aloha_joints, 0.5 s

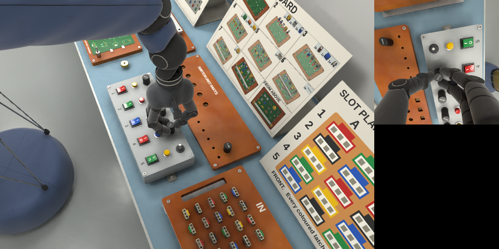R joints -19 126 1 110 -57 25 -36, 609 -630 77, 0 1 -100, -94 34 0, 9, tips 0 -16 176, 15 16 177, -15 14 177. Torso joints 565. Base. Camera 393 -1055 779, 30 47 -83, 85 -52 1
[-0.328, 2.203, 0.014, 1.923, -1.001, 0.429, -0.627, 0.06, 0.000, -0.016, 0.176, 0.015, 0.016, 0.177, -0.015, 0.014, 0.177, 0.565, 0.000, 0.000, 0.000]

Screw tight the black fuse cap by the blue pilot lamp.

[-0.334, 2.141, 0.081, 1.918, -1.095, 0.398, 0.273, 0.00, 0.000, -0.005, 0.171, 0.015, 0.010, 0.175, -0.015, 0.007, 0.175, 0.565, 0.000, 0.000, 0.000]
